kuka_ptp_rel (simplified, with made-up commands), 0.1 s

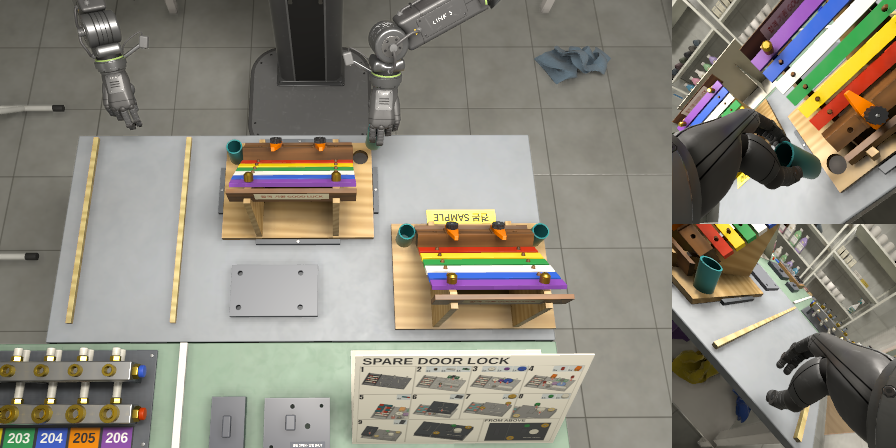R joints -17 72 -3 115 49 -39 23, 449 -374 90, 10 0 -100, 98 20 10, 30, tips 13 18 104, 20 61 105, 5 61 106, -8 34 56, -18 33 50. L joints 90 51 -108 116 43 -62 79, 520 170 147, 0 1 -100, -100 4 0, 30, tips 14 -17 104, 17 -59 105, 4 -60 105, -8 -34 55, -18 -33 50. Torso joints 762. Base. Camera 1126 77 1246, -34 1 -94, 1 100 0

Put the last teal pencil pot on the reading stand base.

R: PTP_REL {A1 -0.02, A2 -0.01, A3 0.03, A4 0.05, A5 -0.06, A6 -0.04, A7 0.05}
R: GRIP(30.3)
L: PTP_REL {A1 -1.62, A2 -0.93, A3 -0.59, A4 -1.12, A5 -1.90, A6 0.70, A7 1.14}
L: GRIP(15.6)
